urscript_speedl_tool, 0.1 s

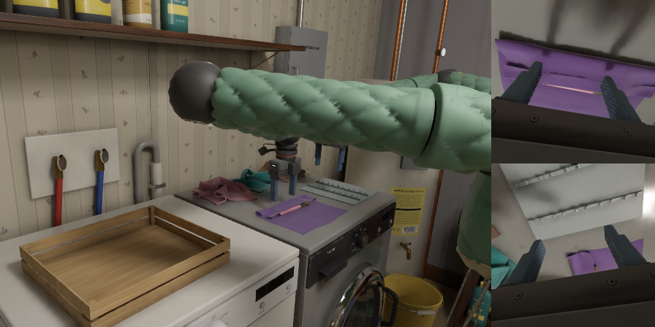R 314 337 1289, -1 100 0, 72 0 -69, 80. L 137 399 1125, 0 100 0, 72 0 70, 80. Base. Camera 449, 1 26 97, 100 -4 0

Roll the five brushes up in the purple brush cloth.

speedl(in_tool([0.013, -0.006, 0.005, 0.00, 0.00, 0.00]), a=5) # right
rq_move(69) # right
speedl(in_tool([0.017, 0.014, 0.041, -0.03, -0.05, -0.15]), a=5) # left
rq_move(70) # left
set_base([0.000, 0.000, 0.00])
